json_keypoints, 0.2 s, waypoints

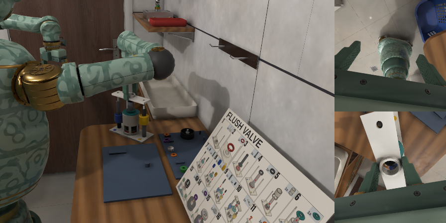R 486 -215 174, 0 0 -100, -99 10 0, 43. L 456 162 201, 0 0 -100, 0 -100 0, 110. Base. Camera -426 -845 594, 82 41 -40, 46 -89 3
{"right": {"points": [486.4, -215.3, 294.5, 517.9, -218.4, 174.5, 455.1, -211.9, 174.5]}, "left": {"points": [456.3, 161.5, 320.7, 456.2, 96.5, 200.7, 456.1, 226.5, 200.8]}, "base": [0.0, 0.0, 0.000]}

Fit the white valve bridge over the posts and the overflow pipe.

{"right": {"points": [485.0, -215.8, 290.0, 513.3, -218.7, 170.2, 458.3, -213.0, 169.8]}, "left": {"points": [455.9, 161.5, 320.9, 455.9, 96.6, 200.9, 455.8, 226.6, 200.9]}, "base": [0.0, -0.1, 0.000]}
